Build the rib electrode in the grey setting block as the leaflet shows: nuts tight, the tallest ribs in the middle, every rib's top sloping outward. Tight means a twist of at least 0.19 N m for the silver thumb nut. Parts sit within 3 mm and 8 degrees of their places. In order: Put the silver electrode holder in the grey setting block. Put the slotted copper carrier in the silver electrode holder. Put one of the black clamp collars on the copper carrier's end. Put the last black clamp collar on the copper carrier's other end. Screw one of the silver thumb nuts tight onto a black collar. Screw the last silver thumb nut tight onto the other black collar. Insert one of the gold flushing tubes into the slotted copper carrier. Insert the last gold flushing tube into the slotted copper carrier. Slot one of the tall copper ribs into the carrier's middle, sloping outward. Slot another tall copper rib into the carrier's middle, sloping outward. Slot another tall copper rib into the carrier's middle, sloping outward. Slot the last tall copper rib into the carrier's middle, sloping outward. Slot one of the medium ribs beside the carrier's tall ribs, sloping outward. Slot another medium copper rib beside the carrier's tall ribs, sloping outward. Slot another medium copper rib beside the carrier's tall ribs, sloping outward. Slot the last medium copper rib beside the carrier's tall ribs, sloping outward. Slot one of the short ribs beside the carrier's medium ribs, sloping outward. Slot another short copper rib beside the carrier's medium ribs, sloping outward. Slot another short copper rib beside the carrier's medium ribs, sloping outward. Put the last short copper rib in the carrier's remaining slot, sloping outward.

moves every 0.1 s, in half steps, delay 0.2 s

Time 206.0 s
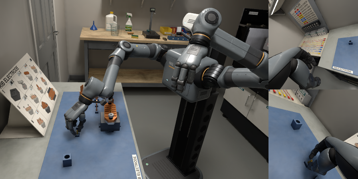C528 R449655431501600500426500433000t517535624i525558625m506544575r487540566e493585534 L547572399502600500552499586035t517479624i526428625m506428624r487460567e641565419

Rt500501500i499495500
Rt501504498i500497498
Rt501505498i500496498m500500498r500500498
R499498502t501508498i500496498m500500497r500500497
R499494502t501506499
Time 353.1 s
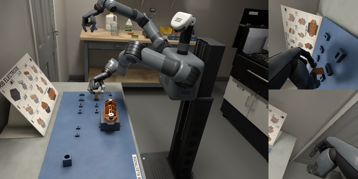C528 R433570584500600500401500515012t517527623i525566625m506544575r487540566e524556634 L458650512512571431593515532005t518470608i525442609m506456567r487459560e508571482

L502488492e507480499
L504482484e513466500
L504498484e508480502
L502522488
L501530494
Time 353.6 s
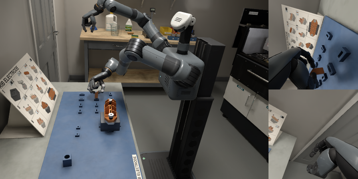C528 R433571584500600500401500515012t517527623i525566625m506544575r487540566e524556634 L458648510512571431593515532005t518470608i525442609m506456567r487459560e510567482

L499528497
L500516500
hold
hold
hold
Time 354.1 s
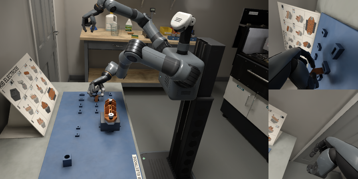C528 R432571584500600500401500515012t517527623i525566625m506544575r487540566e524556634 L458654509513571431593515532005t518470608i525442609m506456567r487459560e509570483

L499500506
L498500512
L497498514
L498498512
L498500512
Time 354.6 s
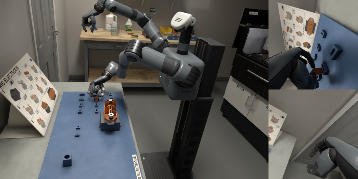C528 R433570584500600500401500515012t517527623i525566625m506544575r487540566e524556634 L458654511513571431593515532005t518470608i525442609m506456567r487459560e509571484

L498500512
L499494506
L500488500
L502482496
L501478498
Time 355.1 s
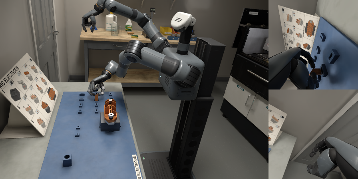C528 R433571584500600500401500515012t517527623i525566625m506544575r487540566e524556634 L457653513513571431593515532004t518470608i525442609m506456567r487459560e509571486

hold
L500496500
hold
hold
L499494506506498497500i500503499
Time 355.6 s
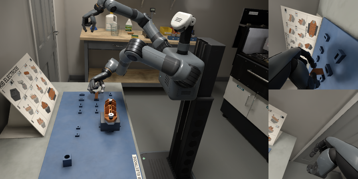C528 R433571584500600500401500515012t517527623i525566625m506544575r487540566e524556634 L457650513513571431593515532005t518470608i525442609m506456567r487459560e509569485

L497490510513498493500
L497498510513498493500
L499508506
L499508502503500499500
hold
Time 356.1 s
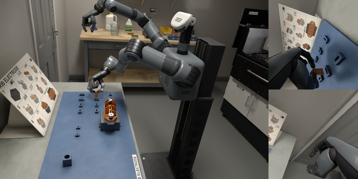C528 R433570584500600500401500515012t517527623i525566625m506544575r487540566e524556634 L457650515517575436593509535004t518470608i525442609m506456567r487459560e509570483

hold
hold
Le503494504
L502504501501502503500
L502506501
L501506498
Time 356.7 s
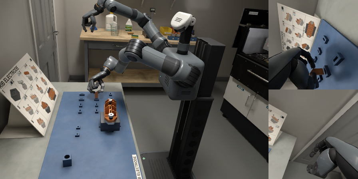C528 R433570584500600500401500515012t517527623i525566625m506544575r487540566e524556634 L457651515515576437594509534004t518470608i525442609m506456567r487459560e509569483

hold
L500502500
L500504500499500502500
hold
L502502501
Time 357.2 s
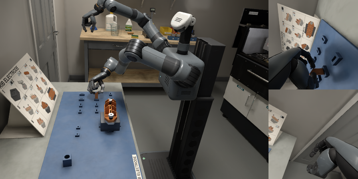C528 R433570584500600500401500515012t517527623i525566625m506544575r487540566e524556634 L457652515514576437594510534004t518470608i525442609m506456567r487459560e509570483

L500498500
hold
hold
hold
hold
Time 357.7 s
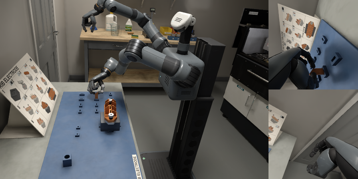C528 R433570584500600500401500515012t517527623i525566625m506544575r487540566e524556634 L457652515514576437594510534004t518470608i525442609m506456567r487459560e509570483

hold
L500496500
L502494501
L502494501
hold
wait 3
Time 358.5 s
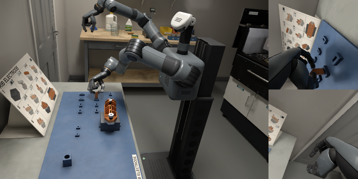C528 R433570584500600500401500515012t517527623i525566625m506544575r487540566e524556634 L457651515514576437594510534004t518470608i525442609m506456567r487459560e509569483

L501502503497498496500
L502504505496496495500
L500504504
L499502502
L501502498
L501500498
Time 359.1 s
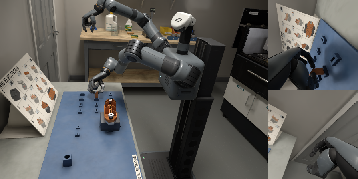C528 R433571584500600500401500515012t517527623i525566625m506544575r487540566e524556634 L457652516517574435593509535004t518470608i525442609m506456567r487459560e509571485

hold
hold
hold
hold
Lt500496498
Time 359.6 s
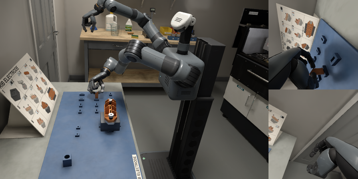C528 R433570584500600500401500515012t517527623i525566625m506544575r487540566e524556634 L457652516517574435593509535004t518470608i525442609m506456567r487459560e509571485

hold
L500496500
L500492500
hold
hold
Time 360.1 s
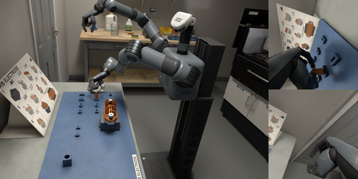C528 R433570584500600500401500515012t517527623i525566625m506544575r487540566e524556634 L457651516517574435593509535004t517470608i525442609m506456567r487459560e509570485

hold
L499500497
L499500493498498499500
L499502493
L500504496498500499500
hold
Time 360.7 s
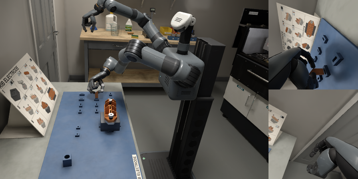C528 R433570584500600500401500515012t517527623i525566625m506544575r487540566e524556634 L457651515518574435593509536004t517469608i525442609m506456567r487459560e509571485

L500502500
L500504500
L500504500
L500504500
L500500500
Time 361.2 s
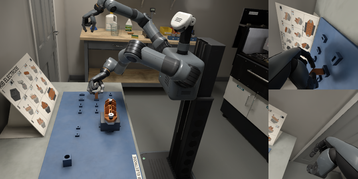C528 R433570584500600500401500515012t517527623i525566625m506544575r487540566e524556634 L457652515518573435593509536004t517469607i525442609m506456567r487459560e509571485

hold
hold
hold
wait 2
L501494498
L501492498
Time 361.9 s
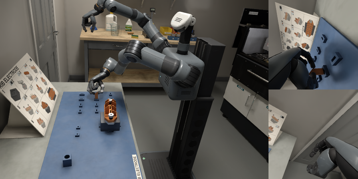C528 R433570584500600500401500515012t517527623i525566625m506544575r487540566e524556634 L457652515518573435593509536004t517470607i525442609m506456567r487459560e509571485

L500494500
hold
hold
hold
L501500503
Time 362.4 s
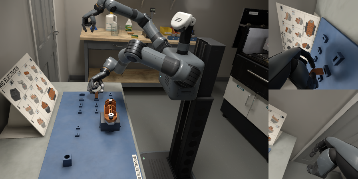C528 R433570584500600500401500515012t517527623i525566625m506544575r487540566e524556634 L457651515518573435593509536004t517470607i525442609m506456567r487459560e509571484

L503500506501500503500
L504500509500500504500
L503500511500500504500
L502502508
L501504503
L500504500t502496499
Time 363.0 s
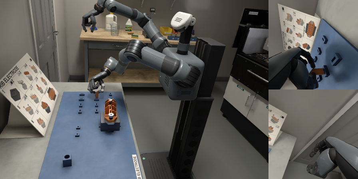C528 R433570584500600500401500515012t517527623i525566625m506544575r487540566e524556634 L457651517516574435593512536004t517470607i525442609m506456567r487459560e509571486

L500504500
hold
L500502500
L500504500
hold
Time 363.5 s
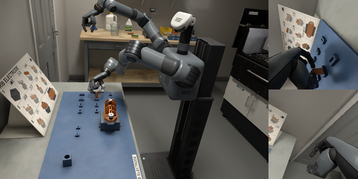C528 R433570584500600500401500515012t517527623i525566625m506544575r487540566e524556634 L457652517516574435593512536004t517470608i525441609m506456567r487459560e509572486

L500498500
hold
hold
hold
hold
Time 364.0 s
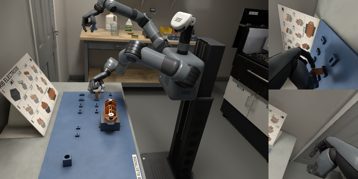C528 R433570584500600500401500515012t517527623i525566625m506544575r487540566e524556634 L457652517516574435593511536004t518469608i525441609m506456567r487459560e509572486

hold
L501496498
L501492498
hold
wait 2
L501500498503498499500
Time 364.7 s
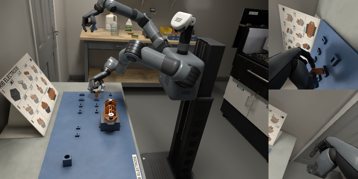C528 R433570584500600500401500515012t517527623i525566625m506544575r487540566e524556634 L457651517516574435593511536004t518469608i525441609m506456567r487459560e509571486

L498502495507496495500
L499502493507496495500
L500504496
L500504500501500498500
L500504500
hold
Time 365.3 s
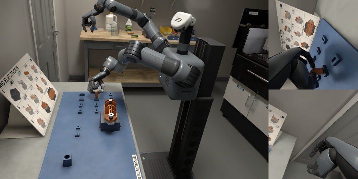C528 R433570584500600500401500515012t517527623i525566625m506544575r487540566e524556634 L457652516519576438592508538004t518469608i525441609m506456567r487459560e508572484

L500502500
L500502500
L500504500
L500500500
hold
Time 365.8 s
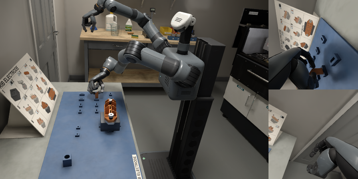C528 R433570584500600500401500515012t517527623i525566625m506544575r487540566e524556634 L457652516520576438592507538004t517469608i525441609m506456567r487459560e508572484

hold
hold
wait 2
L500494500
L500492500
hold
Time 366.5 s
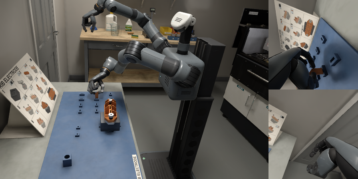C528 R433570584500600500401500515012t517527623i525566625m506544575r487540566e524556634 L457652516520576438592507538004t518469608i525441609m506456567r487459560e508572484

hold
hold
L501500498
L500502496496502500500
L500502496493502501500
L501504498
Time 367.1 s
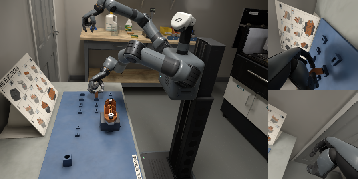C528 R433570584500600500401500515012t517527623i525566625m506544575r487540566e524556634 L457651516519575437592508537004t518469608i525441609m506456567r487459560e508571484

hold
L500504500
hold
L500504500
hold
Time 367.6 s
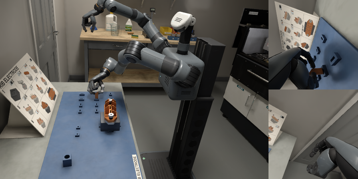C528 R433570584500600500401500515012t517527623i525566625m506544575r487540566e524556634 L457652515519574435593509537004t518469608i525441609m506456567r487459560e508572485

L500502500
L500504500
L500506500
L500508500
L501510498
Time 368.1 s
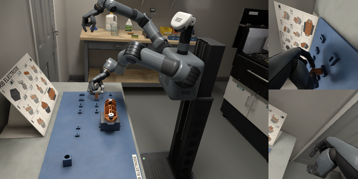C528 R433570584500600500401500515012t517527623i525566625m506544575r487540566e524556634 L457653515519574435593509537004t517469608i525441609m506456567r487459560e508573485

L501508498
hold
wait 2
L500500500t501498499i500502499
Lt499500500i500501500
Lt500501500i500499500
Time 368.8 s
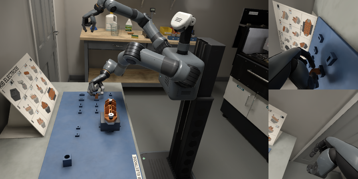C528 R433570584500600500401500515012t517527623i525566625m506544575r487540566e524556634 L457655515519574435593509537004t517470608i525441609m506456567r487459560e508574485

Lt500502500i500498500
Lt500503500i500497500
Lt500504500i500494500m500500501r500500501
Lt500506500i501491500m500500504r500501504
Lt500504500m500500506r500501505
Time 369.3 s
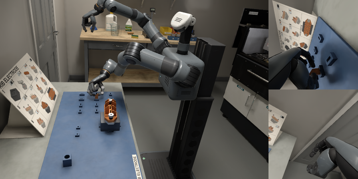C528 R433570584500600500401500515012t517527623i525566625m506544575r487540566e524556634 L457655515519574435593509537008t517472608i525439609m506456567r487459560e508574485

Li500496500m500500505r500501505
Lm500500504
L500490500
L500474500r500500501
L500456500
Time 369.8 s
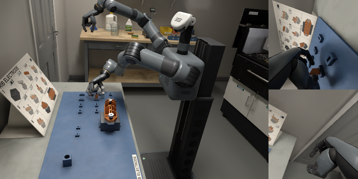C528 R433570584500600500401500515012t517527623i525566625m506544575r487540566e524556634 L457655515519574435593509537016t517476608i526431609m506456574r487460566e508574485

L500444500
L503452499
hold
L500496500
hold
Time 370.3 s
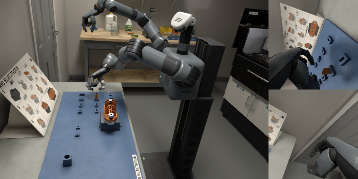C528 R433570584500600500401500515012t517527623i525566625m506544575r487540566e524556634 L457644515519574436593509537016t517476608i526431609m506456575r487460567e510568482

hold
L501472498e509478500
L501440498e520454504
L500414500e530438507
L501404503e532440503
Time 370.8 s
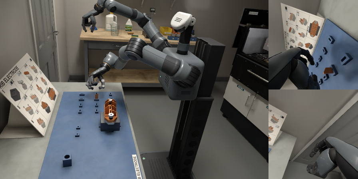C528 R432571584500600500401500515012t517527623i525566625m506544575r487540566e524556634 L457640515519574435593509537016t517476608i526431609m506456575r487460567e512563483

L501398503e537438506
L500402500e537446506
L500416500e527462501
L500438500e517478498
L500468500
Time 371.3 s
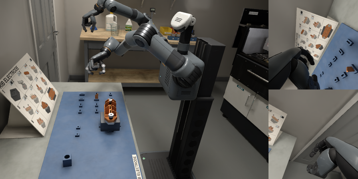C528 R433571584500600500401500515012t517527623i525566625m506544575r487540566e524556634 L457614515519574436593509537016t517476608i526431609m506456575r487460567e521549484

L499490497
hold
hold
B499500501
B496500511
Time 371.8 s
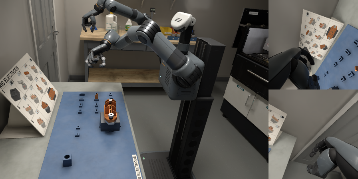C528 R433570584500600500401500515012t517527623i525566625m506544575r487540566e524556634 L457608515519574436593508537016t517476608i526431609m506456575r487460567e522547483

B489500529
R502498496 B482499547
R505496491 L506498494 B478499556
B479499553
B484499540
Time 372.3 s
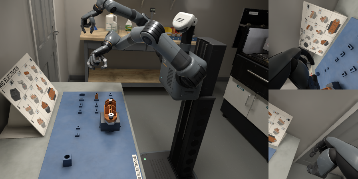C528 R434571566500600500400500503012t517527623i525566625m506544575r487540566e520556627 L467608501527574438587508548016t517476608i526431609m506456575r487460567e535547477

R497502505 B491500520
R494504508 L494502506
R494504508 L494502506
hold
hold
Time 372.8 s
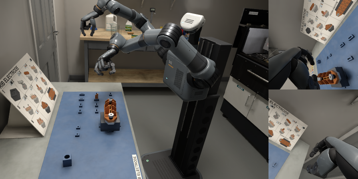C528 R437570555500600500400500495012t517527623i525566625m506544575r487540566e517556622 L474608493531574440584509554016t517476608i526431609m506456575r487460567e544547474

hold
hold
hold
hold
Lt500501502i500498503
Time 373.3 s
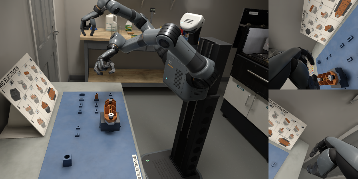C528 R437570556500600500400500496012t517527623i525566625m506544575r487540566e517556622 L474608493531574440584509554016t517476608i526431609m506456575r487460567e544547474

Lt500508509i501489511
Lt500519515i502475516
Lt500527512i502472511
Lt500527505i502479503
hold
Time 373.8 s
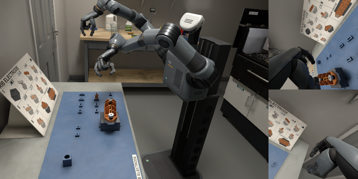C528 R437570556500600500400500496012t517527623i525566625m506544575r487540566e517556622 L474608493531574440584509554038t517489620i527412624m506456575r487460567e544547474

Li501494499
Lt500504499
hold
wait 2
L493498510512502504500t500491502i499507502
L485498519522504509500t500486502i499512502
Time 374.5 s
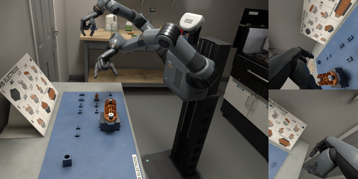C528 R437570556500600500400500496012t517527623i525566625m506544575r487540566e517556622 L474608493531574440584509554071t517513622i529395624m506456575r487460567e544547474

L481512524527504512500t500483501i498515501
R502500501 L480528525530504511500t500488500
L480534525533504511500t500490500i499508499
L480536525532504512500t500488500i499510500
L478536525532504512500t500485500i499511500
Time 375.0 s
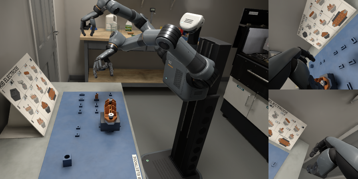C528 R437571556500600500400500496012t517527623i525566625m506544575r487540566e518556623 L469614500522589460585503553043t517493624i527412625m506456575r487460567e543550468

L480536525533504511500t500489500i499512500e497514471
L478536525535506512500t500492500i499512500e498514470
L478538525533506511500t500494500i499511500
L480540525533504511500t500494500i499506500
L479542523533504511500t500497500i500504500
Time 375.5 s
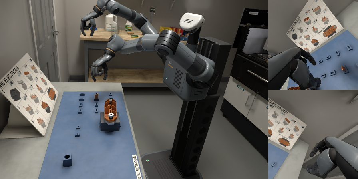C528 R437570556500600500400500496012t517527623i525566625m506544575r487540566e518556623 L463623507512598485587497549020t517479624i526428625m506456575r487460567e541554461

L483548520528504508500t500500499i500503499
L485550515522504505500t500496499i499507499m500500498r500500498
L492552511516502504500t500499500i500501500m500500501r500499500
L494552506512502504500i500498500m500500501r500500501e493522492
L497550505m500500501r500500501
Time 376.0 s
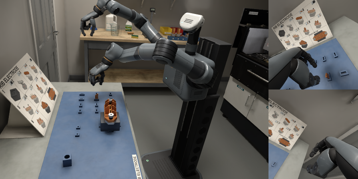C528 R437571556500600500400500496012t517527623i525566625m506544575r487540566e518556623 L458636514505599510589491545010t517473623i525437624m506456574r487460566e539563454

R500498500 L498546504504500502500
L499544502
L501540498
L501524498
L500508500
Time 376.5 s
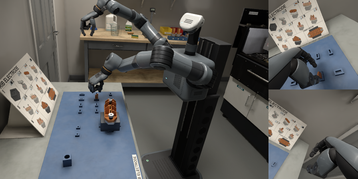C528 R437570556500600500400500496012t517527623i525566625m506544575r487540566e517556622 L457648515504599514589490544012t517474624i525434625m506456575r487460567e536569454

hold
hold
L501512498t500497500i500501500
L501522498502500501500t500494500i500504500
L500518500
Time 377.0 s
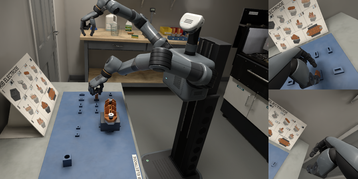C528 R437570556500600500400500496012t517527623i525566625m506544575r487540566e517556622 L457651515504599514589490544012t517473624i525434625m506456575r487460567e536570454

Lt500495500i500504500
L500500500t501500500i499504500
Lt500501499
Lt500497499i500501500
L500498500t501492498i500504498m500500498r500500499
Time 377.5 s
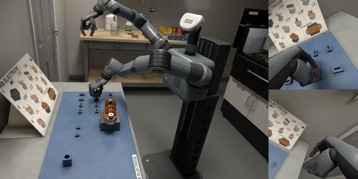C528 R437570556500600500400500496012t517527623i525566625m506544575r487540566e517556622 L457654515503599515589491544006t517470624i525439625m506456575r487460567e535571454

L500488500t501488497i499507497m500500497r500500497
L500474500m500500497e506482501
L500470500t501491498m500500497r500500497
L501476498t502492498m500500497r500500497
L503486499m500500497r500500497
